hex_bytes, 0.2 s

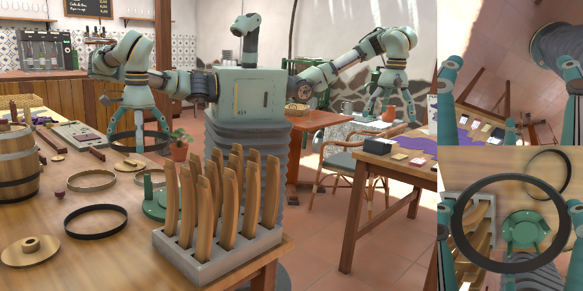R -206 256 850, 0 100 -1, -24 1 97, 142, tips 0 -87 143, 77 45 142, -78 45 142. L 586 212 1112, 0 100 0, -98 0 -19, 142, tips 0 82 147, 71 -41 147, -71 -41 147. Base. Camera 545, 1 30 95, 100 -3 0

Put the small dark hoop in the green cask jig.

664A0C8498017FE821000800800800800800800800800800800800800800800800000800800800800800800800800800800800800
